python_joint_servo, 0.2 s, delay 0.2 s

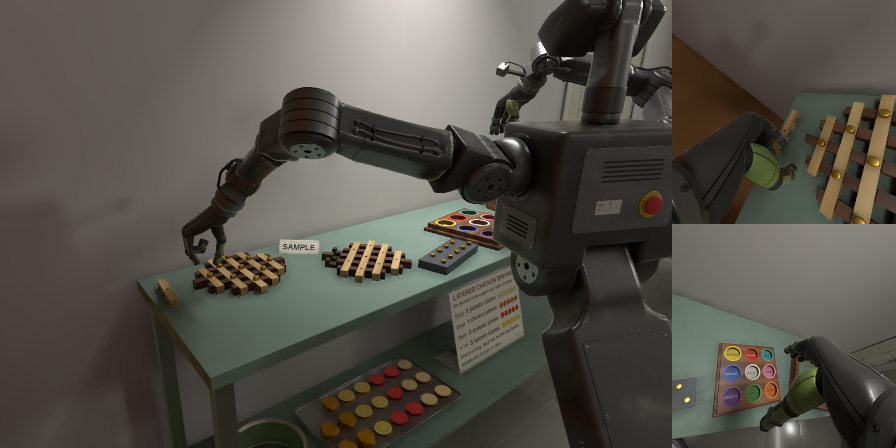R joints 117 37 -84 109 -98 93 -108, 463 -103 328, 1 0 -100, 100 0 1, 96, tips 15 -12 123, 21 106 124, 4 106 125, -13 107 122, -28 104 102. L joints 24 110 -55 90 68 -48 83, 301 722 88, 2 0 -100, -24 -97 0, 16, tips 15 -25 124, 16 -69 125, 6 -43 74, -10 -40 66, -22 -39 59. Torso joints 417. Base. Camera -663 638 484, 92 -21 -32, -22 -98 0
right.servo_j([2.042, 0.638, -1.463, 1.907, -1.709, 1.619, -1.884])
right.gripper.move(0.096)
right.move_thumb(0.015, -0.012, 0.123)
right.move_index(0.021, 0.106, 0.124)
right.move_middle(0.004, 0.106, 0.125)
right.move_ring(-0.013, 0.107, 0.122)
right.move_little(-0.028, 0.104, 0.102)
left.servo_j([0.417, 1.917, -0.951, 1.570, 1.187, -0.842, 1.452])
left.gripper.move(0.016)
left.move_thumb(0.015, -0.025, 0.124)
left.move_index(0.016, -0.069, 0.125)
left.move_middle(0.006, -0.043, 0.074)
left.move_ring(-0.010, -0.040, 0.066)
left.move_little(-0.022, -0.039, 0.059)
torso.move(0.417)
base.move(0.000, 0.000, 0.000)

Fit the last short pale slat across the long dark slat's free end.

left.servo_j([0.384, 1.765, -0.802, 1.329, 1.160, -1.084, 1.526])
left.move_index(0.015, -0.069, 0.125)
left.move_middle(0.007, -0.043, 0.073)
left.move_little(-0.021, -0.040, 0.059)
